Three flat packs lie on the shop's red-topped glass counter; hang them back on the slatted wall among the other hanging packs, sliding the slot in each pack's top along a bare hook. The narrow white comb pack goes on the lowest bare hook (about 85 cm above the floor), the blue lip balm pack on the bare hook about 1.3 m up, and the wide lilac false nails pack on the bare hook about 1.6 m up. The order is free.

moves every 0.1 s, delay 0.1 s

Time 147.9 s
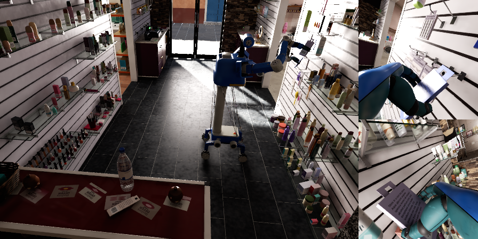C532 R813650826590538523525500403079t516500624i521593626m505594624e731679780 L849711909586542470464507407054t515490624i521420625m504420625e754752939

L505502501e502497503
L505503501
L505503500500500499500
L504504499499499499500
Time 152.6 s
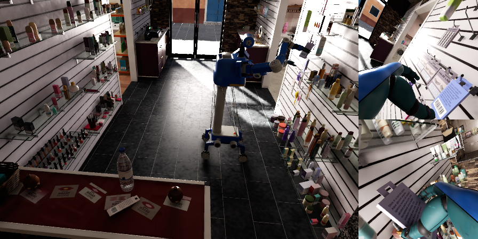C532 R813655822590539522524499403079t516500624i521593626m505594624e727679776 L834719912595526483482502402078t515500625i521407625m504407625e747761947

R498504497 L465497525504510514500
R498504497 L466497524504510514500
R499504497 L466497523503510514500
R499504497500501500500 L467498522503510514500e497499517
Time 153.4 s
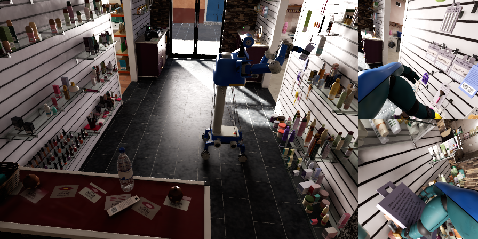C532 R812659820590538520522498402079t516500624i521593626m505594624e725681774 L808719928573558464457499410078t515500625i521407625m504407625e742765955

hold
hold
R499498502499500500500
R498498501
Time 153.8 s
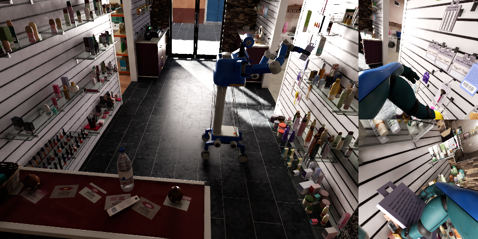C532 R812659819590538520522498402079t516500624i521593626m505594624e725681774 L808719928572559465456500410078t515500625i521407625m504407625e742766952

L498498500
hold
hold
hold
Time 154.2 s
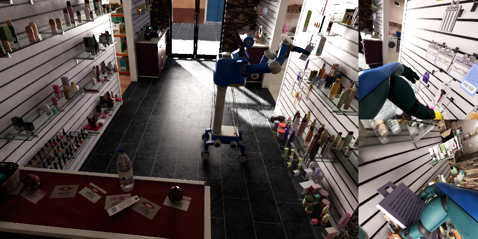C532 R812659819590538519522498402079t516500624i521593626m505594624e725681774 L808719928573559465456500410078t515500625i521407625m504407625e742766952

hold
B500501500
B500506500
B501515500
R499498505 B501524500
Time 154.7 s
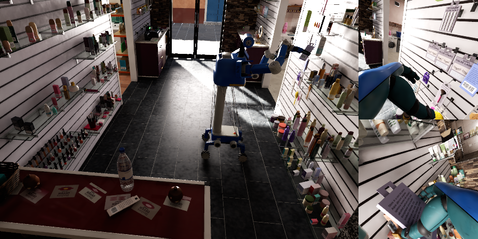C532 R812659820590538520522498402079t516500624i521593626m505594624e725681775 L808719929573559465456500410078t515500625i521407625m504407625e742766953

B501532500
B502540501
B502547501
B502553500
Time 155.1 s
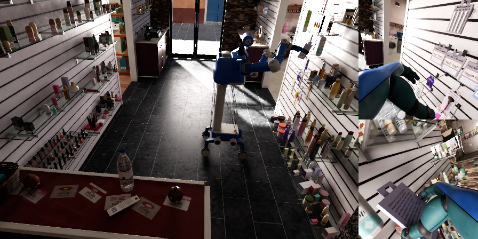C532 R815659839590538520522498403079t516500624i521593626m505594624e729681794 L811719948573559465457500410078t515500625i521407625m504407625e744766972

B502558500
B503562500
B503565501
B503567501
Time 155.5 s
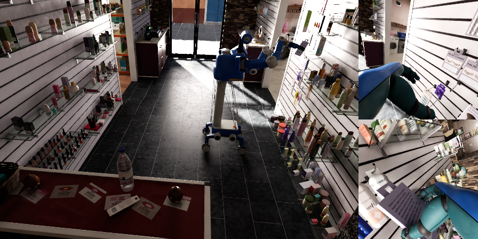C532 R819659866590538520522498403079t516500624i521593626m505594624e732681821 L814719975573559465457500410078t515500625i521407625m504407625e748766999

B503569500
B503570500
B503568501
B503565501
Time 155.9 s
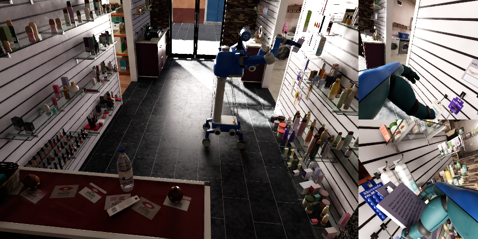C532 R823659893590538520522498403079t516500624i521593626m505594624e735681844 L818719999573559465457500410078t515500625i521407625m504407625e751766999

B502562501
Rt499517500i500488501m499495501 B502557500
B502552500
B502546501
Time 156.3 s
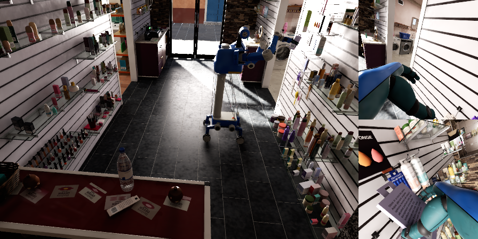C532 R826659921590538520522497403079t515500624i521593626m504594625e738681871 L822719999573559465457499410078t515500625i521407625m504407625e755766999

B502539501
B502531500
B501522500
Rt502517501 B500514500
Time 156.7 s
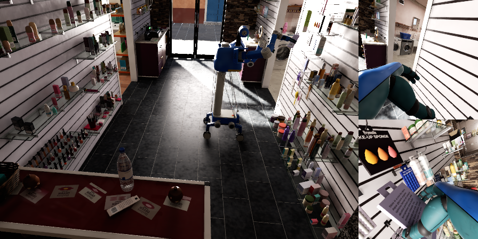C532 R829659938590538520523497403079t514500624i521593626m504594625e741681888 L824719999573559465457499410078t515500625i521407625m504407625e757766999

hold
hold
hold
hold
